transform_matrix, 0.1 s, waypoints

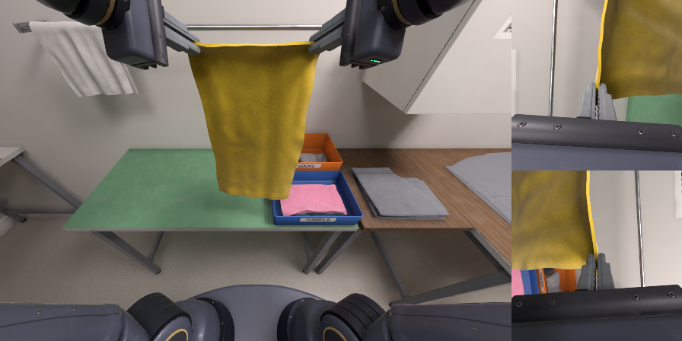R 400 -105 571, 81 37 -46, 50 0 87, 3. L 400 107 571, 81 -36 -47, -50 0 -87, 3. Base. Head 0 45. Camera 52 -2 623, 71 0 -71, 0 -100 0
right matrix: -0.317 0.496 0.808 0.400 0.930 -0.004 0.367 -0.105 0.185 0.868 -0.461 0.571; gripper: 0.003
left matrix: -0.312 -0.499 0.808 0.400 -0.933 0.001 -0.360 0.107 0.179 -0.866 -0.466 0.571; gripper: 0.003
base: 0.000 0.000 0.000
head: 0.001 0.786

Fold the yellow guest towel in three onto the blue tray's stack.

right matrix: -0.317 0.498 0.807 0.400 0.930 -0.003 0.367 -0.104 0.185 0.867 -0.462 0.571; gripper: 0.000
left matrix: -0.312 -0.501 0.807 0.400 -0.933 0.000 -0.361 0.107 0.181 -0.865 -0.468 0.571; gripper: 0.000
base: 0.000 -0.137 0.002
head: 0.010 0.786
